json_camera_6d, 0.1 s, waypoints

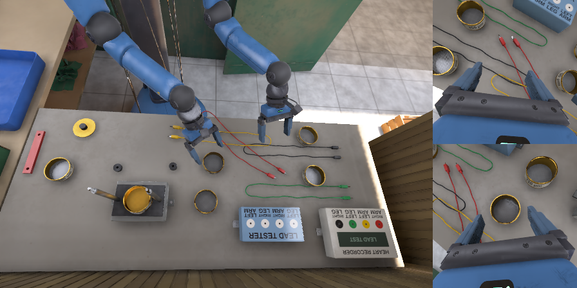R -27 28 747, 33 74 59, -75 58 -31, 94. L 215 -34 769, 10 83 55, -95 25 -21, 94. Camera 780, 10 -37 -92
{"right": {"position": [-0.027, 0.028, 0.747], "rotation": [0.574, 0.338, -0.746, -0.749, 0.585, -0.311], "gripper": 0.094}, "left": {"position": [0.215, -0.034, 0.769], "rotation": [0.310, 0.504, -0.806, -0.945, 0.253, -0.206], "gripper": 0.094}}

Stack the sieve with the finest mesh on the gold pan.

{"right": {"position": [-0.019, 0.049, 0.772], "rotation": [0.570, 0.346, -0.745, -0.757, 0.573, -0.313], "gripper": 0.094}, "left": {"position": [0.216, -0.034, 0.769], "rotation": [0.308, 0.502, -0.809, -0.946, 0.249, -0.206], "gripper": 0.094}}
